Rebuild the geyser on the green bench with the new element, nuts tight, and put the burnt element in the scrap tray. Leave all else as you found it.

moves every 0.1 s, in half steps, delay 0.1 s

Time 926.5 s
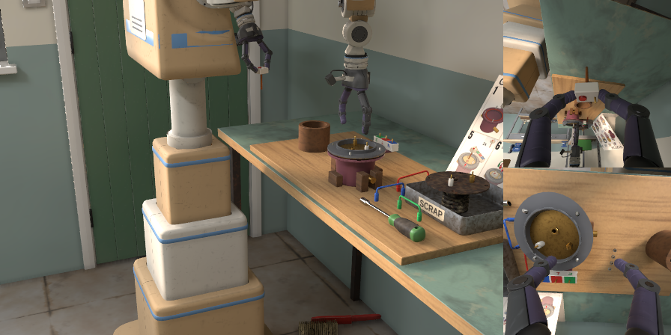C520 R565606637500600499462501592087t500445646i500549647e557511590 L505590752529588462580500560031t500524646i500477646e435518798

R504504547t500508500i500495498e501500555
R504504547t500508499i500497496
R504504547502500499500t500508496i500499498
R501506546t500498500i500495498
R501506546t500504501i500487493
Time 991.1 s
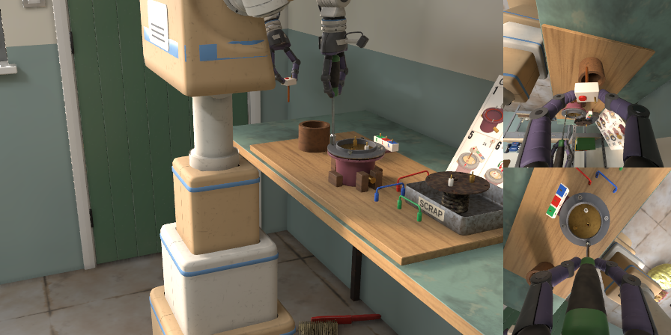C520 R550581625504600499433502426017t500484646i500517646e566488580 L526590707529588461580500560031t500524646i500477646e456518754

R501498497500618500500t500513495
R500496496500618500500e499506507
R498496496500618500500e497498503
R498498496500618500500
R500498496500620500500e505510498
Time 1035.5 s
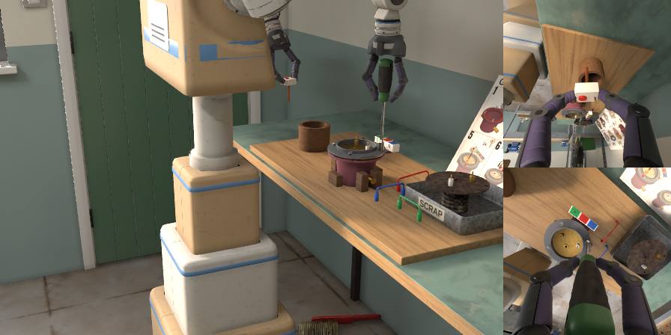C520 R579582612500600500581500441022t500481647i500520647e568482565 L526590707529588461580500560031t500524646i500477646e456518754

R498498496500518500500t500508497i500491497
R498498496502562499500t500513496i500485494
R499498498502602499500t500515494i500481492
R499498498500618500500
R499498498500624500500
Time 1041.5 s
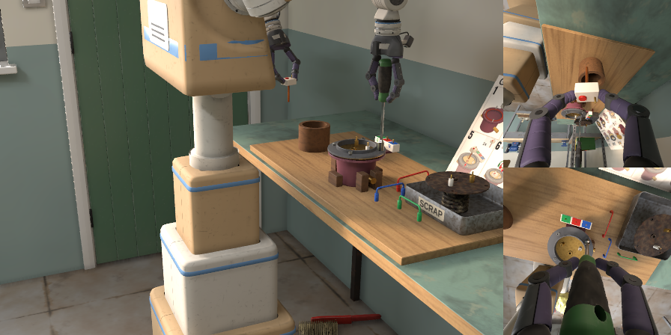C520 R579582612500600500547500412022t500481646i500519646e570485564 L526590707529588461580500560031t500524646i500477646e456517754

R498498496500624500500
R497498497500622500500
R497498497500624500500
R497498497500622500500
R497498497500620500500e504514500
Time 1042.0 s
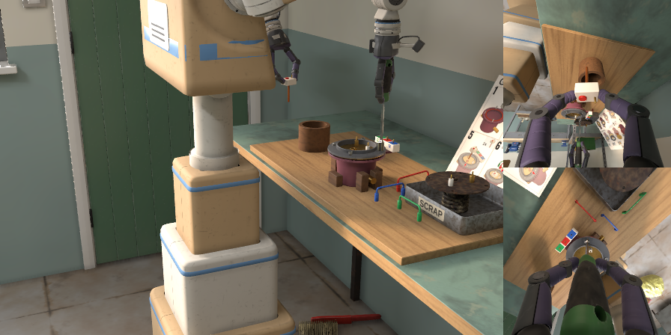C520 R578582612500600500444500417021t500481646i500519646e573490562 L526590707529588461580500560031t500524646i500477646e456517754

R497498497500624500500e500502504
R497498499500622500500
R499498498500622500500e498498505
R499498498501620502500e498498505
R498498496501620502500e499498503
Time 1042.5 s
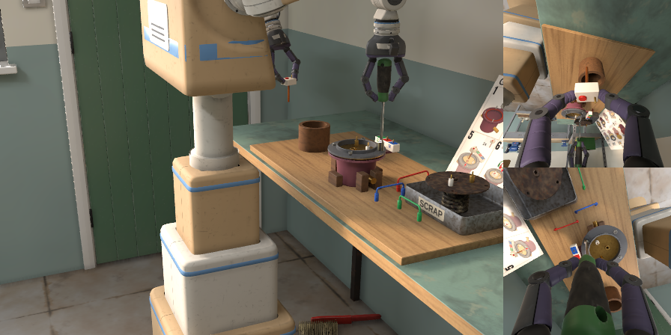C520 R578582612501600500401501510021t500481646i500519646e573492562 L526590707529588461580500560031t500524646i500477646e456518754

R498498496500622500500e500500504
R498498496500624500500
R499498498500624500500e500502504
R499498498503624501500
R499498498502624499500e499498503
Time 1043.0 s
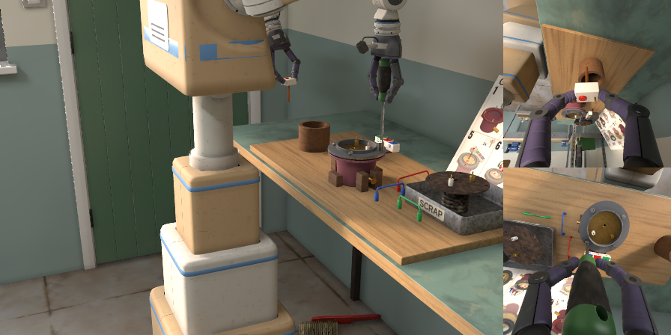C520 R579582612500600500461500592021t500481646i500519646e573492562 L526590707529588461580500560031t500524646i500477646e456518754

R498498496500622500500e499496503
R498496496500620500500t500512496i500483494
R498498496502620499500t500505499i500492498e502508499
R498498496502620499500t500499500i500501500e500502500
R498498496500556500500t500497500i500502500
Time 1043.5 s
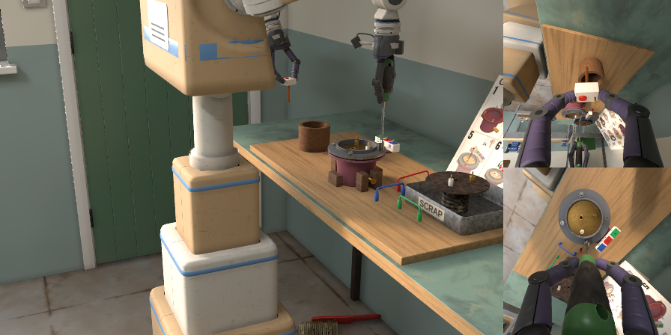C520 R579582612500600500562500578022t500480646i500519646e573493562 L526590707529588461580500560031t500524646i500477646e456518754

R498498496500462500500t500496500i500504500
R498498496500398500500t500493500i500507500e494484505
R498498496500378500500i500507500
R498498496500376500500
R498498496500378500500i500502500
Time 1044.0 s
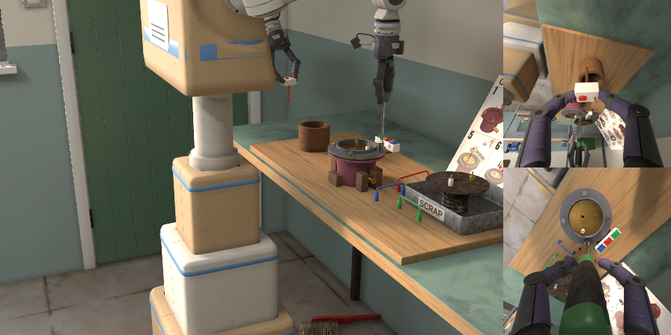C520 R579582612501600500538500593036t500473646i500526647e572489562 L526590707529588461580500560031t500524646i500477646e456518754

R498498496500376500500
R497498497500378500500
R498498496500380500500
R498498496500380500500e489480514
R499498498500378500500
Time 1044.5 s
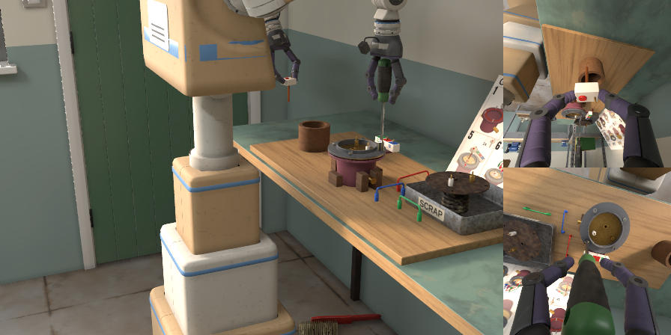C520 R579582612500600500436500577039t500472646i500528647e571486563 L526590707529588461580500560031t500524646i500477646e456518754

R498498496500380500500
R498498496500380500500e496496506
R498498496499378498500e500502504
R499498498500378500500
R497498497500380500500e502504504
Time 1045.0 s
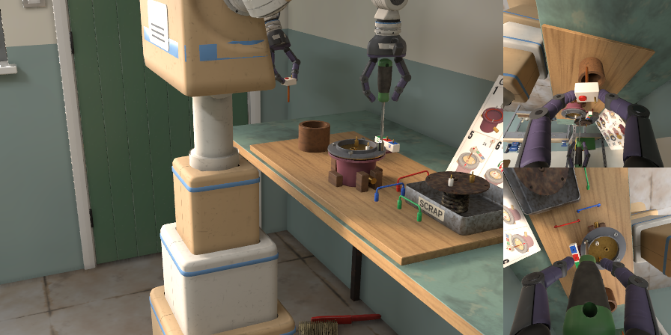C520 R579582612500600500402500480039t500472646i500528647e569483565 L526590707529588461580500560031t500524646i500477646e456518754

R497498497500376500500
R498498496500378500500e503504501
R498498496500376500500
R498498496502378499500e502504499
R498498496502380499500
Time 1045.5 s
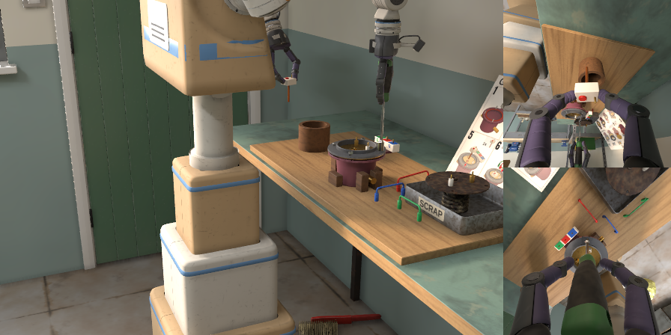C520 R579582612500600500471500404039t500472646i500528647e569482565 L526590707529588461580500560031t500524646i500477646e456517754

R498498496500380500500t500502500i500498500e503506501
R499498498500378500500t500505500i500495500
R499498498500380500500t500505500e503506501
R498498496500412500500t500505500i500495500
R498498496500460500500t500505500i500495500
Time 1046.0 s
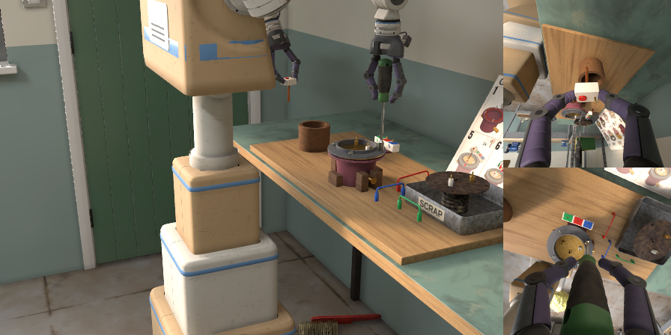C520 R579582612500600500570500429032t500476646i500525647e568482565 L526590707529588461580500560031t500524646i500477646e456517754

Rt500505500i500495500
Rt500502500i500495500
Rt500502499i500498499
Rt500507498i500490497
R498498496500522500500t500512496i500484494
R498498496502566499500t500514495i500481493
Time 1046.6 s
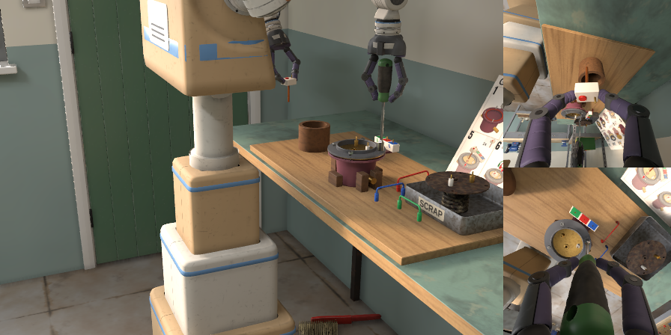C520 R579582612500600500582500442024t500480646i500520647e569482565 L526590707529588461580500560031t500524646i500477646e456518754

R499498498502604499500t500514495i500480493
R499498498500622500500
R499498498500624500500i500480492
R498498496500622500500
R498498496502622499500
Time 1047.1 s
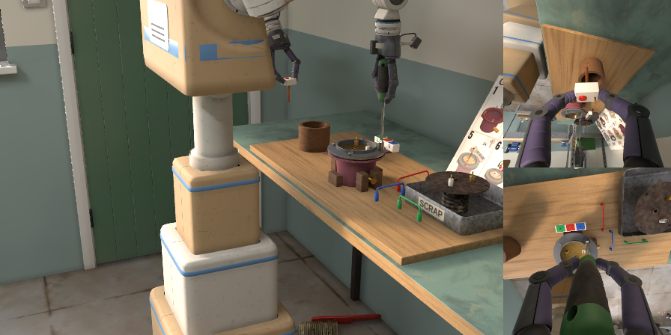C520 R579582612500600500513500401021t500481646i500519646e571487563 L526590707529588461580500560031t500524646i500477646e456518754

R500498496502624499500
R498498496500622500500e506516499
R498498496500620500500
R498498496500620500500e501504502
R498498496502624499500e499500503
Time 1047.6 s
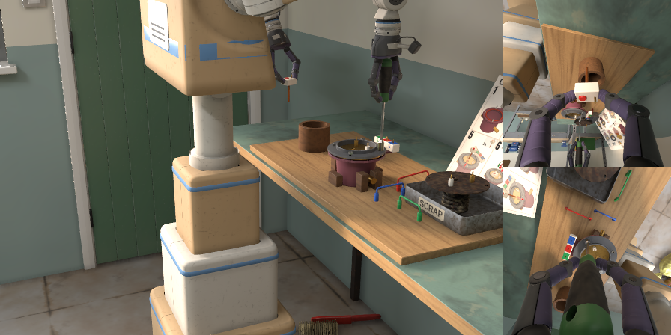C520 R579582612501600500419501442021t500481646i500519646e573492562 L526590707529588461580500560031t500524646i500477646e456517754

R498498496502624499500
R498498496501620502500e501502502
R498498496501624502500
R498498496500622500500e498496505
R498498496502622499500
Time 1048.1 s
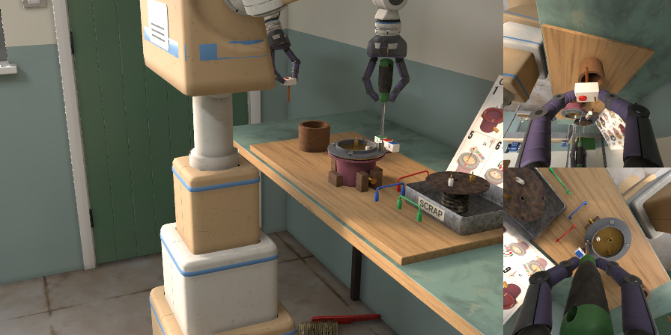C520 R579582612501600500410500544021t500481646i500519646e573492562 L526590707529588461580500560031t500524646i500477646e456517754

R498498496502624499500e497494503
R497498497502624499500
R497498497500624500500e500500504
R498498496501620502500e499498503
R498498496503620501500
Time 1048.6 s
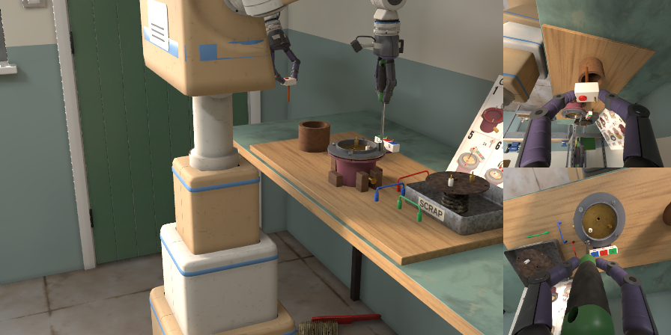C520 R579582612501600500497500600021t500481646i500519646e573492562 L526590707529588461580500560031t500524646i500477646e456517754

R497498497502622499500t500507497i500489496e503510501
R497498497502624499500t500501500i500499500e500502504
R499498498500582500500t500498500i500502500
R499498498500490500500t500496500i500504500
R498498496500414500500t500491500i500508500e494484505
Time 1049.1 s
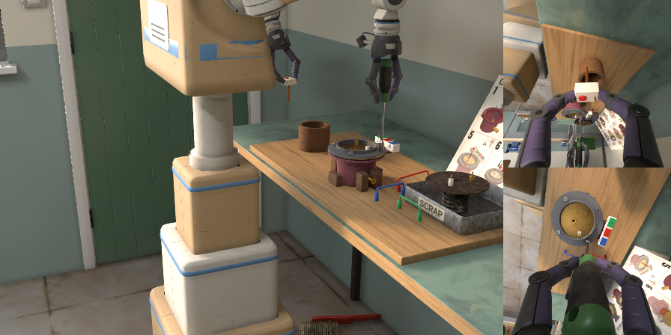C520 R579582612501600500581500558024t500480646i500521647e573492562 L526590707529588461580500560031t500524646i500477646e456518754

R498498496500382500500t500492500
R498496496500380500500t500495500i500504500
R499496498500380500500
R498498496500380500500
R498498496500380500500
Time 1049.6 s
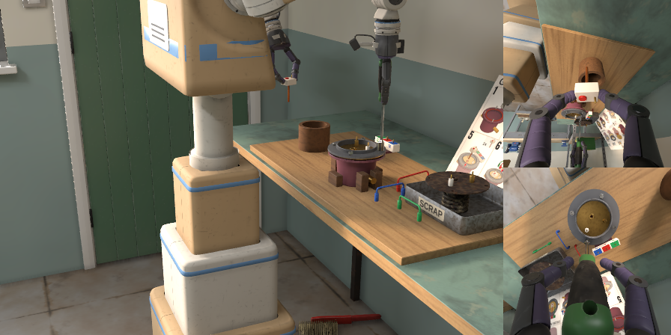C520 R579582612501600500504500600040t500471646i500528647e571488563 L526590707529588461580500560031t500524646i500477646e456518754

R498498496500378500500
R499498498500380500500e491482513
R499498498500378500500
R498498496499378498500
R498498496499380498500
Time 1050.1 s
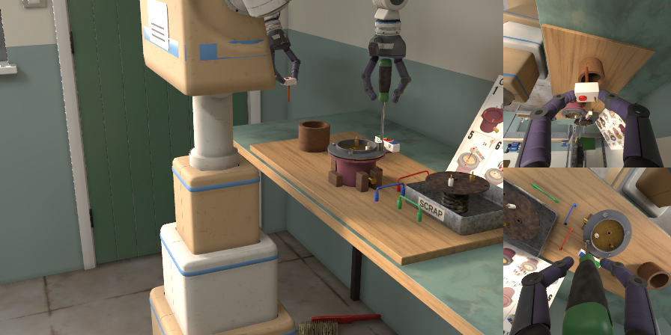C520 R579582612500600500415500552040t500471646i500528647e569484564 L526590707529588461580500560031t500524646i500477646e456517754

R498498496500380500500e500504504
R498498496500382500500
R498498496500378500500e501504502
R498498496499380498500
R497498499499378498500e502506504
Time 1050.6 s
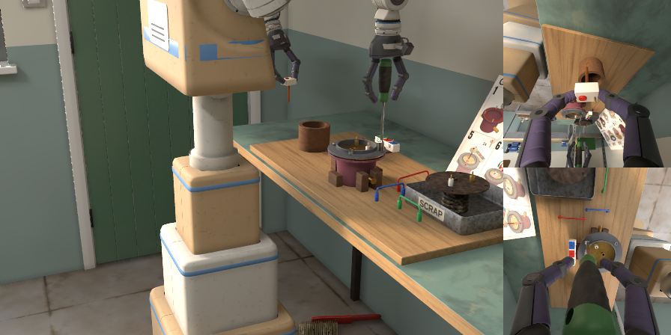C520 R579582612500600500413500451040t500471646i500528647e569482565 L526590707529588461580500560031t500524646i500477646e456518754

R497498497500380500500
R498498496500378500500e503506501
R498498496500380500500
R498498496500380500500e503506503
R498498496499382498500t500505500i500495500
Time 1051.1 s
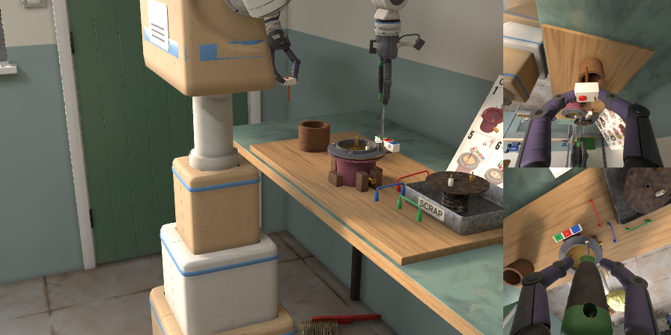C520 R579582612500600500502500400040t500471646i500528647e568482565 L526590707529588461580500560031t500524646i500477646e456518754

R499498498499382498500e502504504
R499498498500402500500t500505500i500495500
R498498496500446500500t500505500i500495500
Rt500505500i500495500e503506501
Rt500505500i500495500
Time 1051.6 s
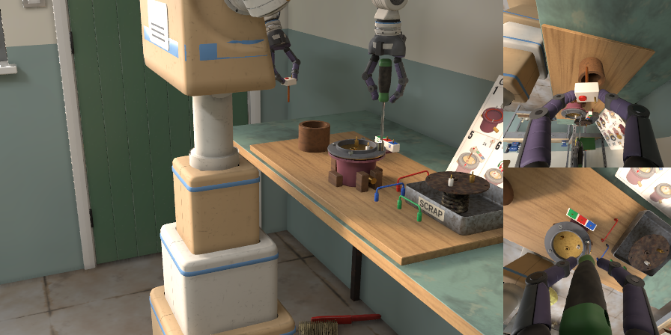C520 R579582612501600500577500436028t500477646i500522647e568482565 L526590707529588461580500560031t500524646i500477646e456517754

Rt500503500i500495500
Rt500503499i500496499
R499498498500504500500t500507497i500489496
R499498498500538500500t500511496i500485494
R498498496500584500500t500509497i500487495
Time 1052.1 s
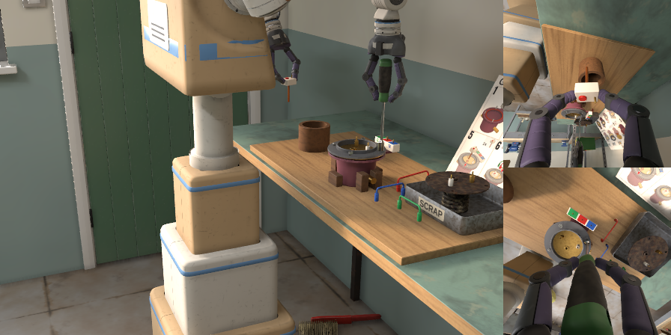C520 R579582612501600500577499436021t500480646i500519647e569483565 L526590707529588461580500560031t500524646i500477646e456517754

R498498496500612500500i500489496
R498498496500620500500t500507498i500490497
R497498497500618500500
R497498497500618500500t500506498i500491497
R498498496500622500500e506518499
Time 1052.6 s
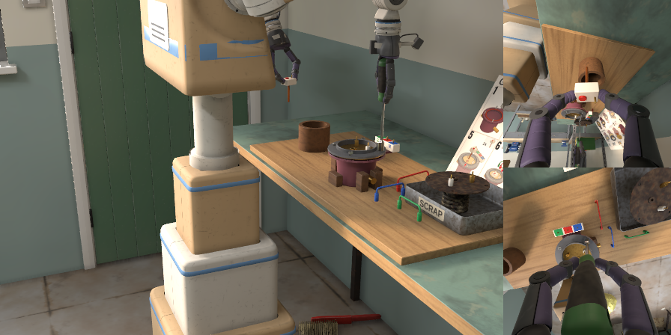C520 R579582612500600499498499400020t500481646i500518647e571488563 L526590707529588461580500560031t500524646i500477646e456517754

R498498496500620500500i500492497
R499498498500620500500
R499498498500620500500e503512503
R498498496500622500500e500502504
R497498497500620500500t500505498
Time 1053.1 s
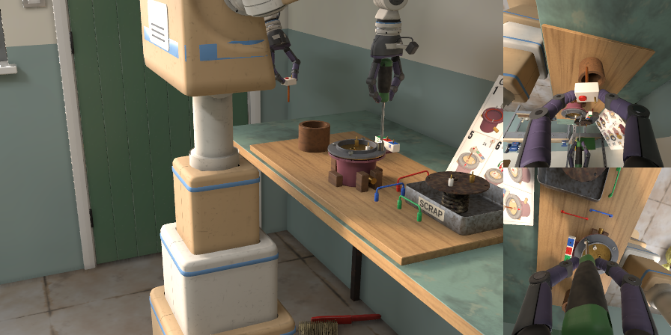C520 R579582612500600500412499453021t500481646i500519647e573492562 L526590707529588461580500560031t500524646i500477646e456518754

R498498496500620500500e499498503
R499498498500620500500
R498496496500622500500e499500503
R498498496500620500500e501504502
R498498496500622500500e500500500
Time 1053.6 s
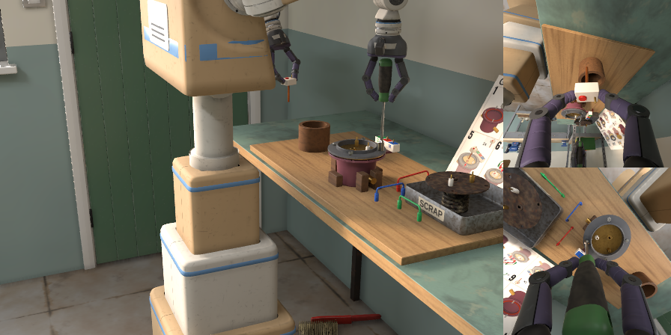C520 R579582612500600500416500554021t500481646i500519646e573492562 L526590707529588461580500560031t500524646i500477646e456518754

R498496496500618500500e499498503
R498496496500622500500
R498496496500622500500e502504499
R498498496502622499500e500500500
R498498496500620500500t500505499i500493498
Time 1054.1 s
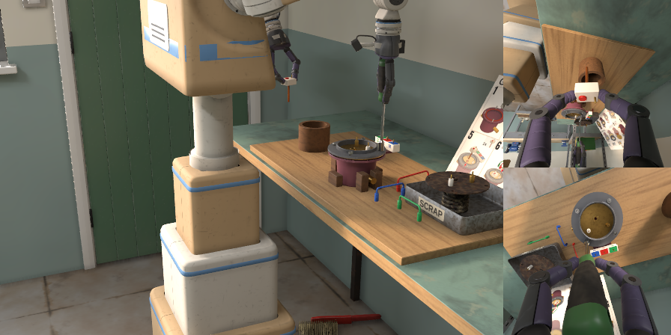C520 R579582612500600500507500600021t500481646i500519646e573493562 L526590707529588461580500560031t500524646i500477646e456518754

R497496497500620500500t500502499i500497499e501504502
R498496496500616500500t500499500i500501500e499498503
R499496498502544499500t500497500i500503500
R498498496502456499500t500496500i500505500
R498498496500398500500t500492500i500508500
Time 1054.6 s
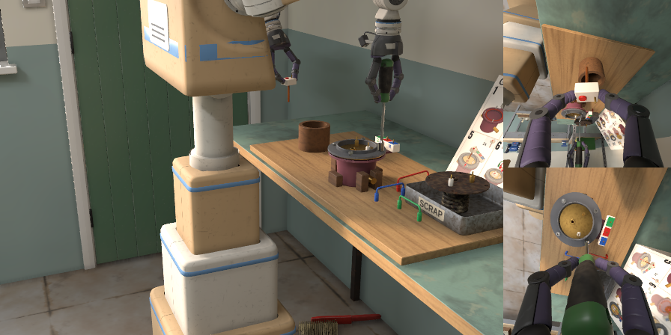C520 R579582612500600500581500559024t500479646i500520647e573492561 L526590707529588461580500560031t500524646i500477646e456518754

R498498496500382500500
R499498498500380500500t500496500
R497498497500380500500
R497498497500378500500e491480513
R497498497500378500500
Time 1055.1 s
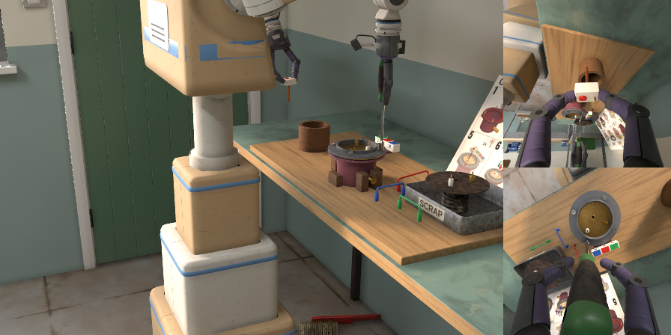C520 R579582612500600500497500600040t500471646i500528647e572489562 L526590707529588461580500560031t500524646i500477646e456518754

R499496498500378500500
R498498496500382500500
R498498496502380499500e488480512
R498498496502380499500
R498496496500380500500e493490508
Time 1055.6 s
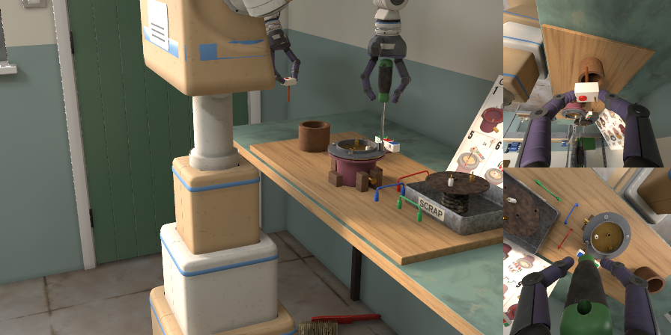C520 R579582612499600500411499545040t500471646i500528647e569484564 L526590707529588461580500560031t500524646i500477646e456517754

R498498496500380500500e502504504
R499498498502380499500
R499498498502380499500e503504501
R498498496500380500500
R498498496500380500500e503506501
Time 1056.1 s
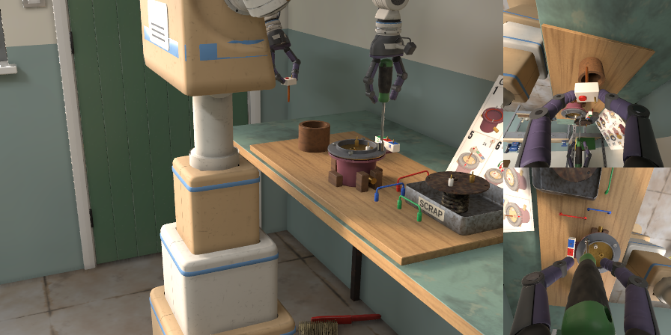C520 R579582612500600500417500444040t500471646i500528647e569482565 L526590707529588461580500560031t500524646i500477646e456517754

R498496496502382499500
R498498496502380499500e501504502
R498498496499380498500
R498498496500380500500e502506504
R499496498500378500500
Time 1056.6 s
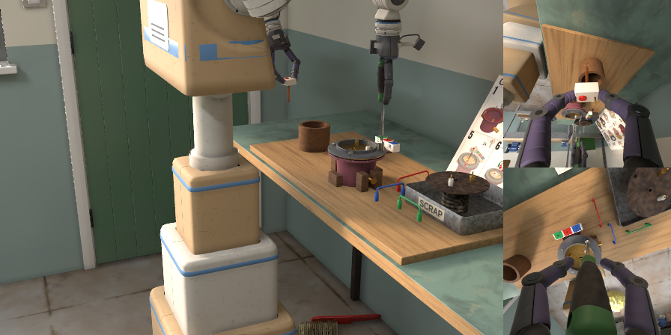C520 R579582612500600500508500400040t500471646i500528647e568482565 L526590707529588461580500560031t500524646i500477646e456518754

R498498496502382499500t500504500i500496500e504508498
R498498496502416499500t500505500i500495500
R498498496500466500500t500505500i500495500
Rt500505500i500495500
R497498497500500500500t500505500i500495500
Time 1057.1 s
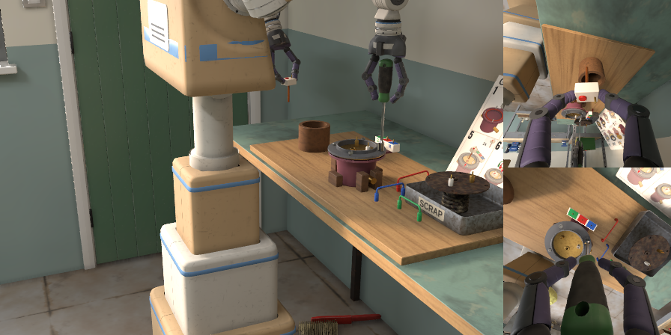C520 R579582612500600500577500436031t500476646i500524647e569483565 L526590707529588461580500560031t500524646i500477646e456518754

Rt500505500i500495500
R498498496t500505500i500498500
Rt500503499i500495498
Rt500504498i500491497
R499504498
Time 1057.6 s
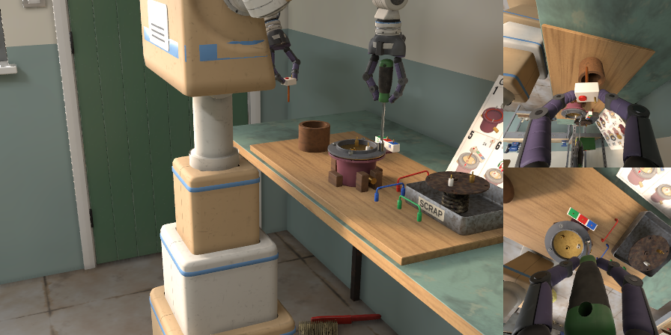C520 R579582612500600500577500436024t500481646i500521647e569482565 L526590707529588461580500560031t500524646i500477646e456518754

R499510498t500506498i500491497
R498510496
Ri500492498
hold
R498508496
R498508496500502500500t500507498i500490497
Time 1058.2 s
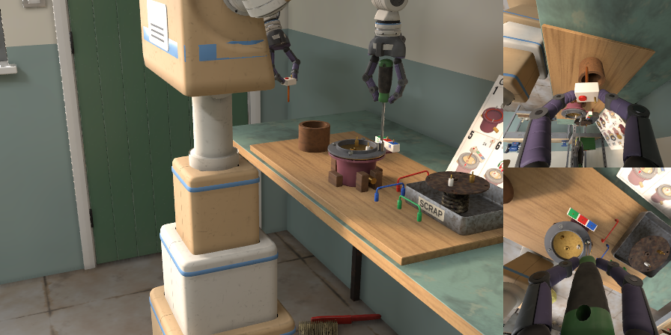C520 R579583612500600500577500436022t500481646i500520646e569483565 L526590707529588461580500560031t500524646i500477646e456518754

R498504495500520500500t500514495i500479493
R498500495500546500500t500523490i500468485
R498498496500562500500t500526488i500463481
R498498496500566500500
R498498496500490500500
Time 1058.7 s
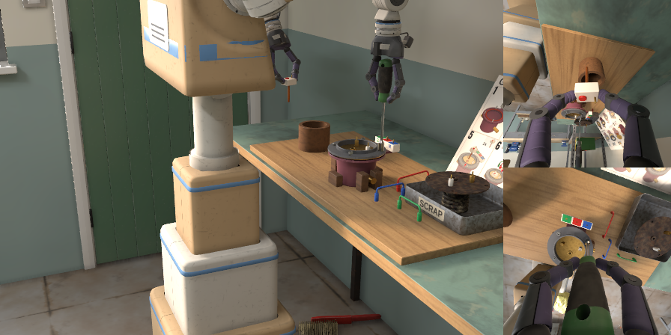C520 R579582612500600500554500416020t500482646i500519646e570484564 L526590707529588461580500560031t500524646i500477646e456518754

hold
hold
hold
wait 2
R498502496500514500500
R498504496500528500500
